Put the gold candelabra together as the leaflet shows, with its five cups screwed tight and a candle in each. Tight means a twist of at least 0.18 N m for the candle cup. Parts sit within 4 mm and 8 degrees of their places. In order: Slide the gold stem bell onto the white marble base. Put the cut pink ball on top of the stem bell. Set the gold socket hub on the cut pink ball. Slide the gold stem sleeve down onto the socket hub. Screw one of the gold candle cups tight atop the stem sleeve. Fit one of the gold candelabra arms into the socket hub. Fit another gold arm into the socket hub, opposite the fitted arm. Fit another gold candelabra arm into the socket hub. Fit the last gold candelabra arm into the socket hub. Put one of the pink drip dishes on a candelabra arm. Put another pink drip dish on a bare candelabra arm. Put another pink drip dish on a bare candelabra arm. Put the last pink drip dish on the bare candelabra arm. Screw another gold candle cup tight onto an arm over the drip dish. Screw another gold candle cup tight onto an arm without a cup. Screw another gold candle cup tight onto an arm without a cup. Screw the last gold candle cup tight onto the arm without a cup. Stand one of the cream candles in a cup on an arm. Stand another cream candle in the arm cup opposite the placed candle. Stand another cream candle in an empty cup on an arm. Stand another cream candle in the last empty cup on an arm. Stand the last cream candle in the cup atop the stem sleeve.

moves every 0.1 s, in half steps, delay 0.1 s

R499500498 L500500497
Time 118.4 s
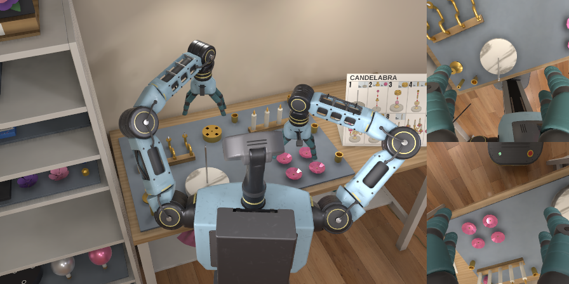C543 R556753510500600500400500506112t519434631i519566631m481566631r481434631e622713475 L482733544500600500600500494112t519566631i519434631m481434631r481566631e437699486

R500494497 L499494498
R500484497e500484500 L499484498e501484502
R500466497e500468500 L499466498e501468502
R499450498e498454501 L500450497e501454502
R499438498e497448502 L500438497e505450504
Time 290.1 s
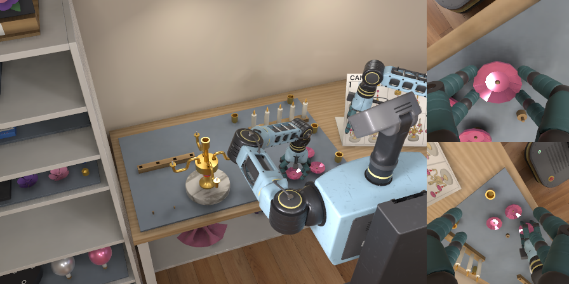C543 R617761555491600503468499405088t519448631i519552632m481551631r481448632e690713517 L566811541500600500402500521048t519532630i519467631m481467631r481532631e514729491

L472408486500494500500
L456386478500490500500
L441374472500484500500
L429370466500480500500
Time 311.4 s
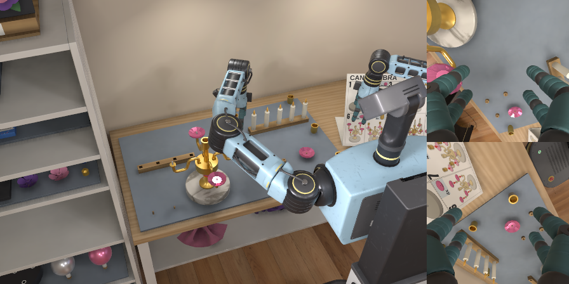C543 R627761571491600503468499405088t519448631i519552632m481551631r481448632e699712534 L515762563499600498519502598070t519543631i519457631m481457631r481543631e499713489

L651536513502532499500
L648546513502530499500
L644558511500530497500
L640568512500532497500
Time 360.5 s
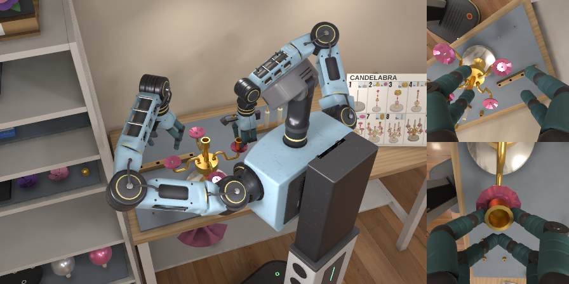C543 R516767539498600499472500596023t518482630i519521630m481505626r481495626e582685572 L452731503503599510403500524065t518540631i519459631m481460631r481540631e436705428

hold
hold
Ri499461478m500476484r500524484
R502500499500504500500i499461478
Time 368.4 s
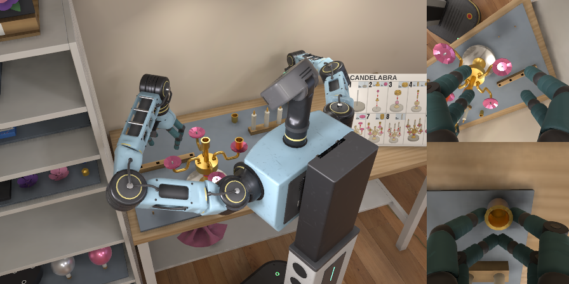C543 R579810655500600500595500530023t519481630i519521631m481505625r481495625e602732586 L452731503503599510403500524065t518540631i519459631m481460631r481540631e436705428

R479428476500484500500r500522486e529456495 Le500500503
R463406461500466500500
R449398446500440500500
R442400441499416498500
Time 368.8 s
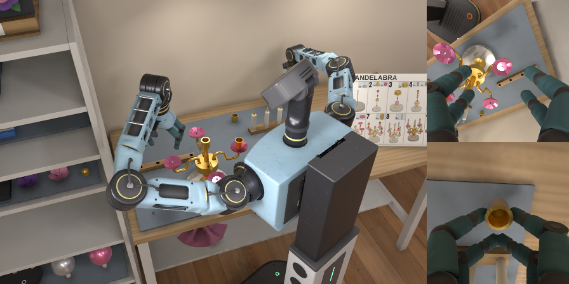C543 R576800652500600500592500539022t519482630i519520631m481505626r481495626e607725584 L452731503503599510403500524065t518540631i519459631m481460631r481540631e436705428

R442410441499402498500
R445418444499396498500
R448424444497394500500e505472494
R449428446497394500500
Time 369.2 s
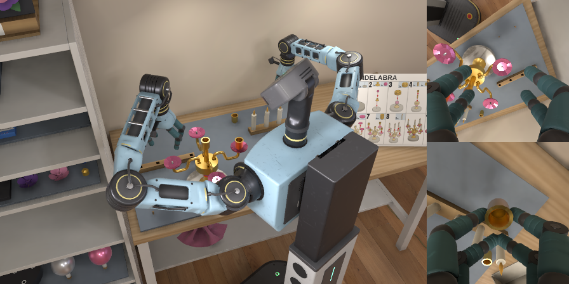C543 R565784642500600501558499581022t519482630i519520631m481505626r481495626e613720582 L452731503503599510403500524065t518540631i519459631m481460631r481540631e436705428

R445432444499394498500
R444436442499394498500
R441440439499394498500
R438444439499394498500
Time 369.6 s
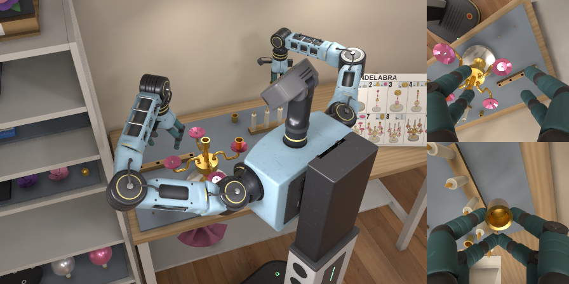C543 R556772633501600501497499600022t519482630i519521631m481505626r481495626e613716582 L452731503503599510403500524065t518540631i519459631m481460631r481540631e436705428

R436450436499394498500e475476504
R434456432497394500500e472474503
R432462431498394501500
R432470431498394501500
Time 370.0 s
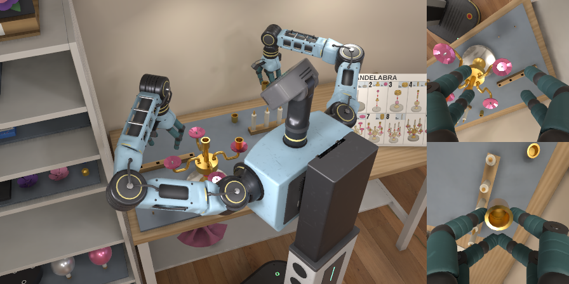C543 R545762622501600502436499577022t519482630i519521631m481505626r481495626e610712582 L452731503503599510403500524065t518540631i519459631m481460631r481540631e436705428

R431476429500394500500
R431482429499396498500
R428488429500396500500e452484506
R428492429500396500500i500460476m500478485r500523485e451484505
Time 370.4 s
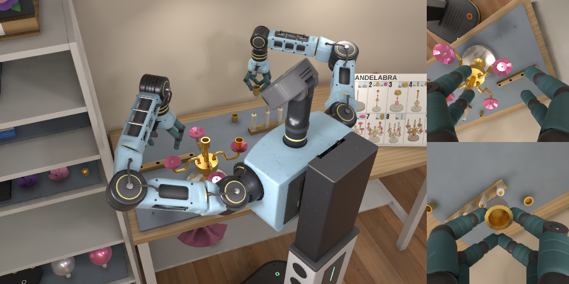C543 R532758610500600502402500522022t519482630i519521631m481505626r481495626e604709583 L452731503503599510403500524065t518540631i519459631m481460631r481540631e436705428

R428494429498396501500e450486503
R430498428498396501500e442492504
R431500429498396501500e441496502
R431500429500394500500e437496500
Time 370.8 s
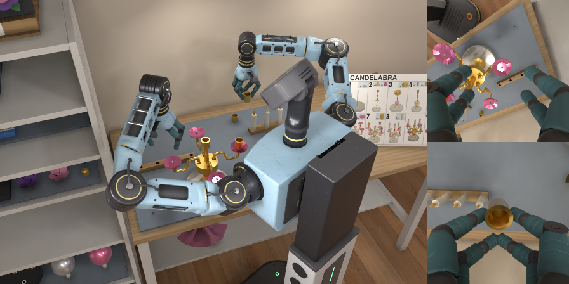C543 R519757597499600502409500458022t519482630i519520631m481505626r481495626e595707584 L452731503503599510403500524065t518540631i519459631m481460631r481540631e436705428

R431500429500394500500e433498498
R430498428498396501500e431498495
R430500428498396501500e430502493
R430498428498396501500e426502488
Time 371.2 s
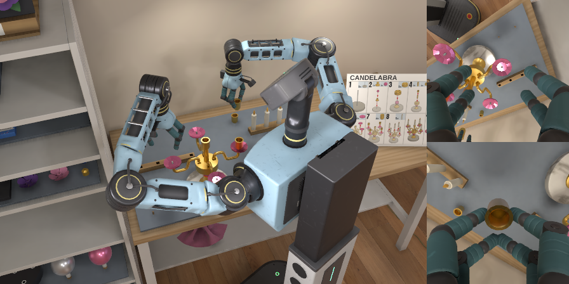C543 R506757584499600501454500411022t519482630i519520631m481505626r481495626e583706583 L452731503503599510403500524065t518540631i519459631m481460631r481540631e436705428

R430498430500396503500e424504485
R431500429500396503500e423506481
R431500429500394503500e422508477
R431500429500394500500e420510471
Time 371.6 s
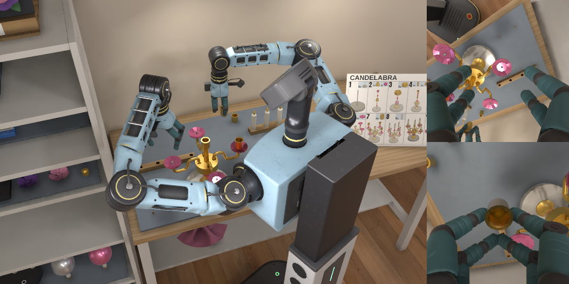C543 R493757572499600499517499401022t519482630i519520631m481505626r481495626e570706581 L452731503503599510403500524065t518540631i519459631m481460631r481540631e436705428

R430500430500396500500e418510465
R431502429498396501500e420512461
R435506434500402503500e426514458
R442512441500410503500e436514458
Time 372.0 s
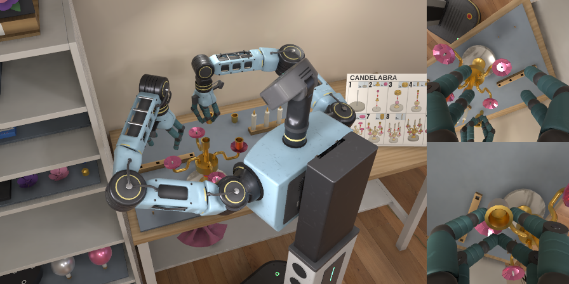C543 R480757559500600498573499432022t519482630i519520631m481505626r481495626e555708575 L451731503503599510403500524065t518540631i519459631m481460631r481540631e436705428

R459516456500428503500
R474518472498448501500
R489512486500472500500
hold
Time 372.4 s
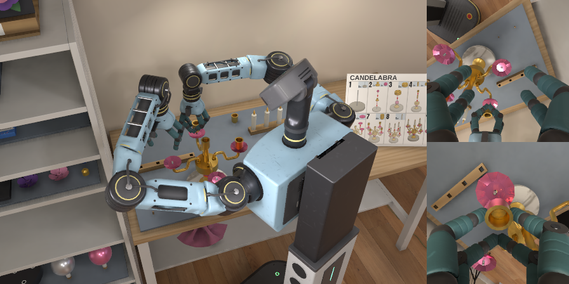C543 R471760550501600497597499474022t519482630i519520631m481505626r481495626e545711568 L451731503503599510403500524065t518540631i519459631m481460631r481540631e436705428

R502500499501498502500
hold
hold
Rt500525489i500459475
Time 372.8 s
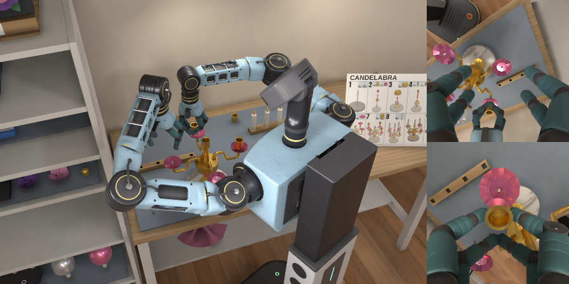C543 R470761550500600498598499479022t519482630i519520631m481505626r481495626e544711568 L452731503503599510403500524065t518540631i519459631m481460631r481540631e436705428

hold
R506498501
R507498502
hold
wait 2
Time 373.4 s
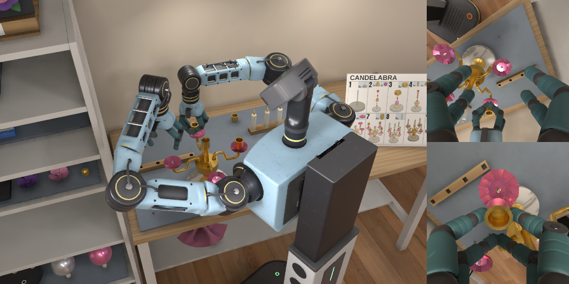C543 R470761550500600498598499479022t519482630i519520631m481505626r481495626e545711568 L451731503503599510403500524065t518540631i519459631m481460631r481540631e436705428

R504500499
R505502504
R506502508
R506502511
R506504511
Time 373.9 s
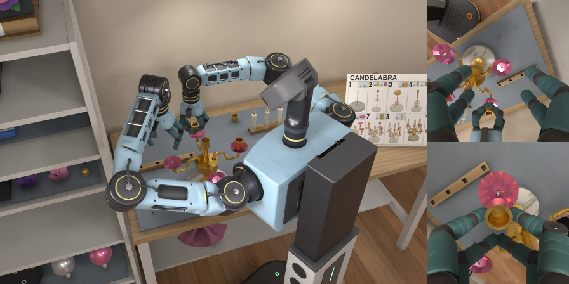C543 R471761551500600498598499479022t519482630i519520631m481505626r481495626e545711569 L451731503503599510403500524065t518540631i519459631m481460631r481540631e436705428

R504504512497500500500
R505504514
R507504512
R506504511
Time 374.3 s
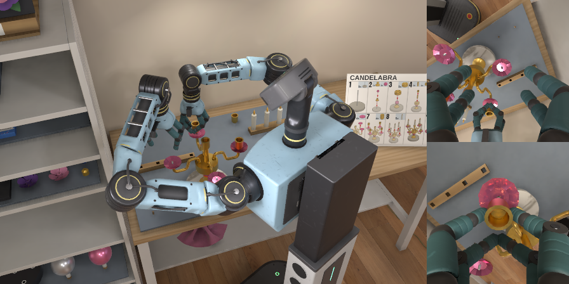C543 R471762553501600497598499479022t519482630i519520631m481505626r481495626e546712569 L451731503503599510403500524065t518540631i519459631m481460631r481540631e436705428

R505508506
R504510505
R504512502
R503510500
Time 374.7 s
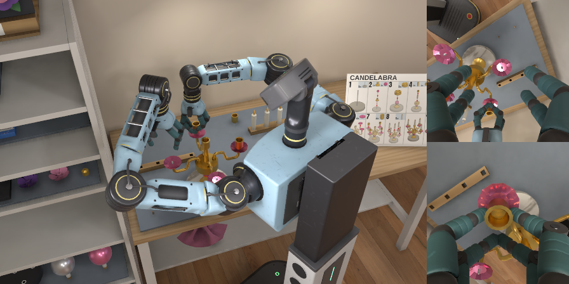C543 R471764554501600497598498479022t519482630i519520631m481505626r481495626e546713570 L451731503503599510403500524065t518540631i519459631m481460631r481540631e436705428

R503510498
R503510498
R504508499
hold
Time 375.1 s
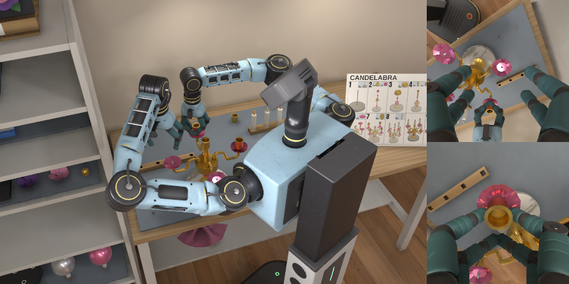C543 R471766554501600497598499479022t519481630i519520631m481505626r481495626e546714570 L451731503503599510403500524065t518540631i519459631m481460631r481540631e436705428

hold
hold
R500502500500522500500
R496502501499548498500e492498493
R491502504499584498500
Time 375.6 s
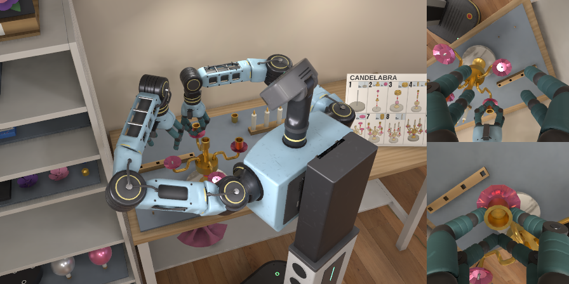C543 R471766555501600497597499476022t519481630i519520631m481505626r481495626e546714570 L452731503503599510403500524065t518540631i519459631m481460631r481540631e436705428

R489502508500612497500e489492488
R490502513500632497500e490492490
R492502516500638497500e494492492
R496502518500638497500e496494495
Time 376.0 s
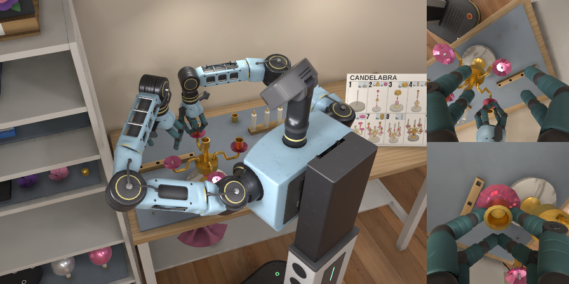C543 R469766556501600497565497424022t519481630i519520631m481505626r481495626e545713569 L451731503503599510403500524065t518540631i519459631m481460631r481540631e436705428

R500502520500638497500e499494498
R505502519500638497500e503492500
R509502518500640497500e508492504
R513502518500640497500e509490506
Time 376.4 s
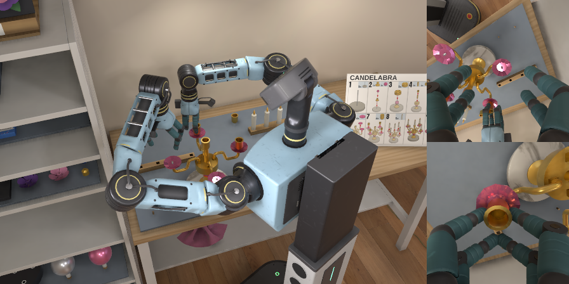C543 R468766560500600497486497401022t519481630i519520630m481505626r481495626e545711568 L451731503503599510403500524065t518540631i519459631m481460631r481540631e436705428

R518502514500638497500e513488508
R520502510500638497500e516486508
R522502506500638497500e516486508
R524502502500638497500e515484506
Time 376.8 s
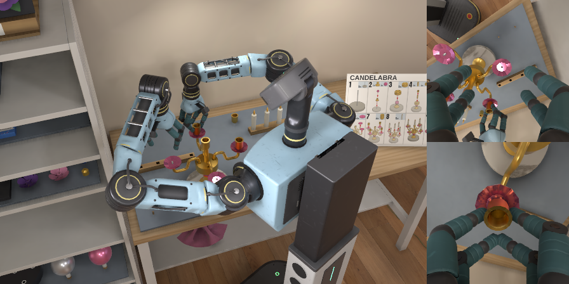C543 R470766563499600497416498445022t519481630i519520631m481505626r481495626e547709570 L451731503503599510403501524065t518540631i519459631m481460631r481540631e436705428

R526502498500638497500e518482507
R525502493500640497500e515480503
R524500489499640496500e512476499
R521502484499638496500e508480497
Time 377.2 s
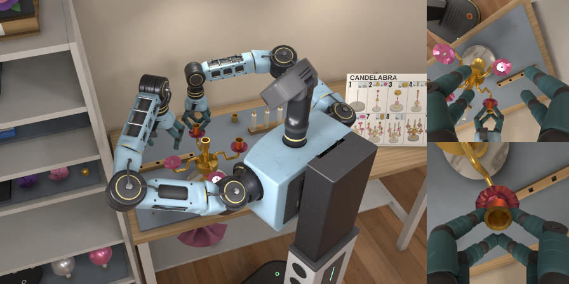C543 R474766563499600498404500527022t519481630i519520631m481505626r481495626e551705571 L452731503503599510403500524065t518540631i519459631m481460631r481540631e436705428

R518502481499638496500e505476494
R513502478500638497500e502476489
R510502477502638496500e496476485
R506500475501638494500e493478480
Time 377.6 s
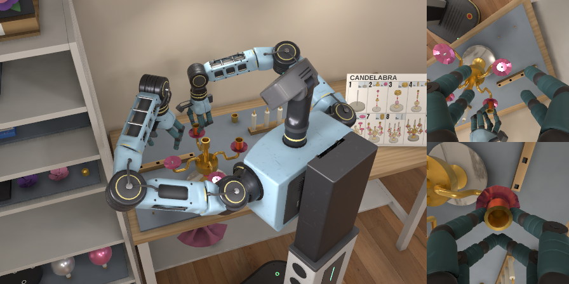C543 R477766561500600498457502590022t519481630i519520631m481505626r481495626e552700570 L452731503503599510403500524065t518540631i519459631m481460631r481540631e436705428

R502500476499638496500e489478478
R496502478500638497500e486478475
R491502479500636497500e481478472
R488502481500638497500e477482470
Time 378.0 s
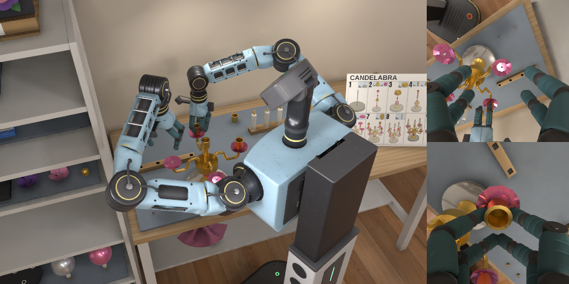C543 R477766557501600498540502592022t519481630i519520631m481505626r481495626e551696566 L452731503503599510403500524065t518540631i519459631m481460631r481540631e436705428

R486502485499630496500e478486471
R490500490500590497500
R498502494500546497500
hold
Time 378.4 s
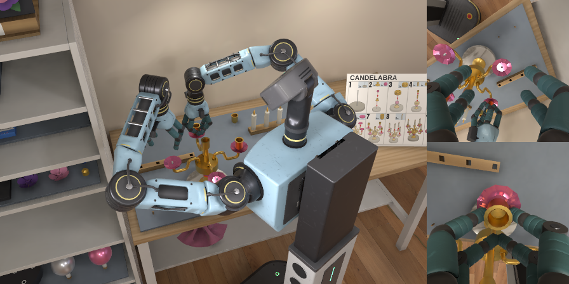C543 R474766555501600497592500539022t519481630i519520631m481505626r481495626e548693561 L451731503503599510403500524065t518540631i519459631m481460631r481540631e436705428

hold
hold
R503498500500500500500
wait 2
Ri501460474
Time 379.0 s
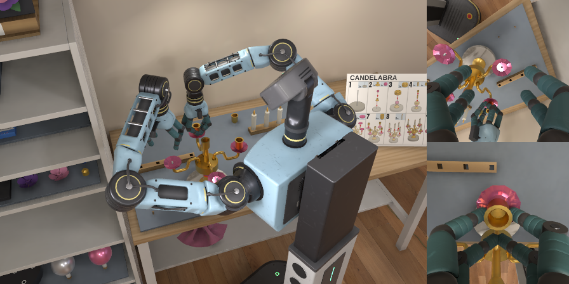C543 R474766555501600498594500533022t519481630i519520631m481505626r481495626e548692561 L451731503503599510403500524065t518540631i519459631m481460631r481540631e436705428

Rt500522491i501464479m500480487r500520487
R504502499500498500500t500509497i500484494m500491495r500509495
R504502499498496501500t500499500i500501500m500501500r500499500
R506502498498490501500t500497500i500503500m500504500r500496500
R506502498498484501500t500496500i500504500m500506500r500494500
R507500500500472500500t500494500i500506500m500513502r500487502
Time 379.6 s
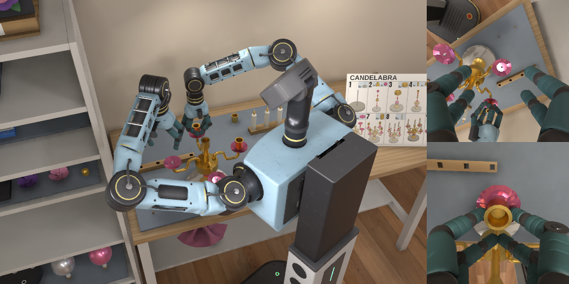C543 R474766554501600497594500535027t519479631i519522631m481507627r481493626e548693561 L451731503503599510403500524065t518540631i519459631m481460631r481540631e436705428

R510498503500458503500m500515503r500486503
R512498506500428503500t500498501i500501501m500513504r500487504
R517498509501398504500i500499500m500509503e514514522
R517498515499376506500e514518525
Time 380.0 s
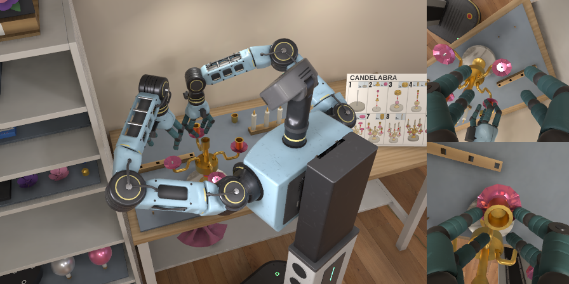C543 R475766555501600497581501558037t519473631i519527631m481520629r481480629e549694564 L451731503503599510403500524065t518540631i519459631m481460631r481540631e436705428

R515500516499368506500e514520525
R510498520498366504500r500498501e509528526
R506498521500368503500e506530521
R501498522501368504500e501530517
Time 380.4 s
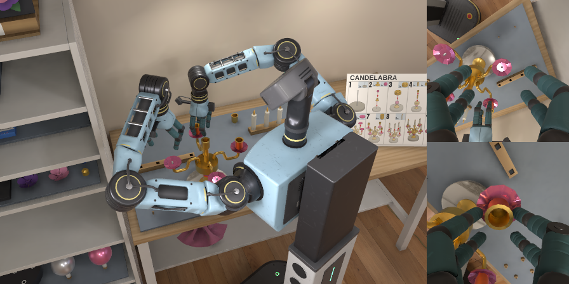C543 R477766558500600497516503599035t519474631i519525631m481525631r481475631e552697568 L452731503503599510403500524065t518540631i519459631m481460631r481540631e436705428

R497500520501366504500e497530512
R493500518501366504500e492528509
R489500516500366503500e488528504
R487500512500366503500e486526501
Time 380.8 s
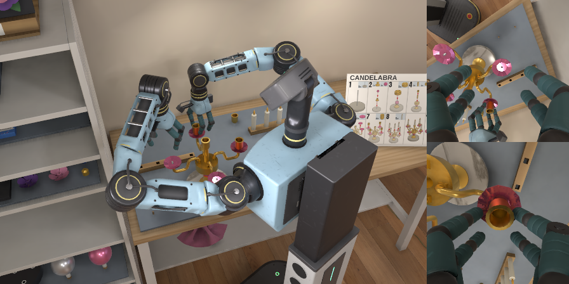C543 R477766561500600497438502579035t519474632i519525631m481525631r481474631e553702571 L451731503503599510403500524065t518540631i519459631m481460631r481540631e436705428

R484500509499366506500e482526499
R481500505499366506500e481524495
R481500502501366504500e478522491
R482498496501366504500e477520490
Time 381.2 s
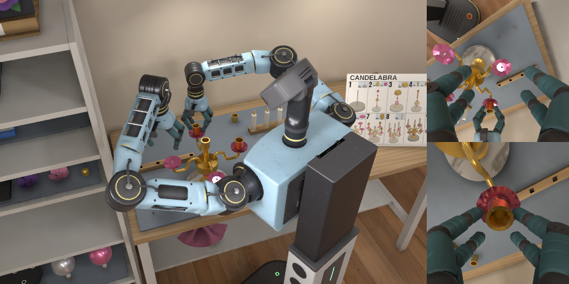C543 R473767563500600497400500507035t519474632i519525631m481525631r481474631e550707571 L451731503503599510403500524065t518540631i519459631m481460631r481540631e436705428

R484498492501366504500e480518490
R486498488501366504500e480518490
R488500484501366504500e483516491
R491498482501368504500e484516492
